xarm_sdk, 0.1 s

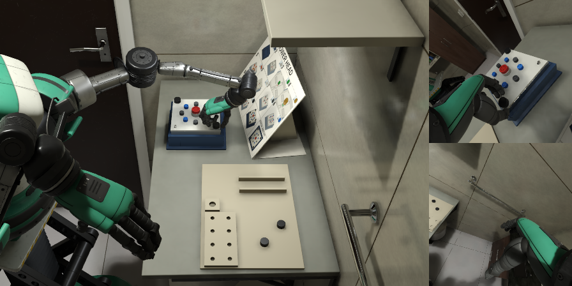R 439 -272 547, 0 0 -100, 100 0 0, 96, tips 15 -12 123, 21 106 124, 4 106 125, -13 107 122, -28 104 102. L 447 521 94, -1 0 -100, 99 -11 -1, 32, tips 15 -23 124, 23 -71 125, 6 -70 125, -10 -40 66, -21 -39 60. Base. Camera 665 -671 1154, -13 71 -69, 98 19 1
right.set_servo_cartesian([438.8, -271.5, 546.8, -179.9, -0.1, 90.2])
right.set_gripper_position(850)
right.move_thumb(14.9, -12.1, 123.1)
right.move_index(21.1, 105.7, 124.2)
right.move_middle(3.9, 106.3, 125.3)
right.move_ring(-12.5, 106.7, 121.6)
right.move_little(-28.1, 104.4, 102.2)
left.set_servo_cartesian([447.2, 521.5, 94.4, -179.2, 0.0, 83.9])
left.set_gripper_position(285)
left.move_thumb(15.2, -23.4, 124.5)
left.move_index(23.5, -70.8, 125.1)
left.move_middle(6.0, -70.4, 124.9)
left.move_ring(-10.0, -40.2, 66.0)
left.move_little(-21.0, -38.7, 60.0)
base.move(0.0, 0.0, 0.0)

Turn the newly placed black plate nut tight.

right.set_servo_cartesian([438.7, -271.6, 546.8, -179.9, -0.1, 90.2])
right.move_thumb(14.9, -12.0, 123.1)
left.set_servo_cartesian([447.0, 521.2, 94.1, -179.2, 0.0, 83.1])
left.set_gripper_position(205)
left.move_thumb(15.2, -28.3, 124.5)
left.move_index(23.5, -67.4, 125.1)
left.move_middle(6.0, -66.5, 124.9)
left.move_ring(-10.0, -40.2, 65.6)
left.move_little(-20.7, -38.6, 60.0)
